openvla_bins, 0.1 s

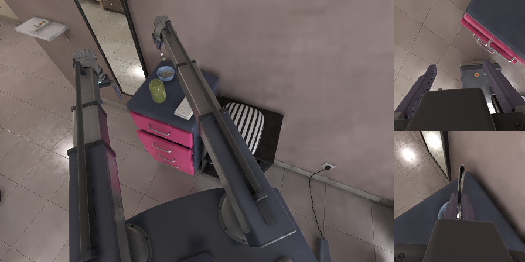R -221 -495 1056, -26 0 97, 89 -39 24, 6. L -431 -159 900, 0 52 85, 95 -26 16, 80. Camera 846, 0 -52 -85

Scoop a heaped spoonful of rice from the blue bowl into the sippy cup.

126 135 130 118 132 125 0 128 128 128 128 128 128 255
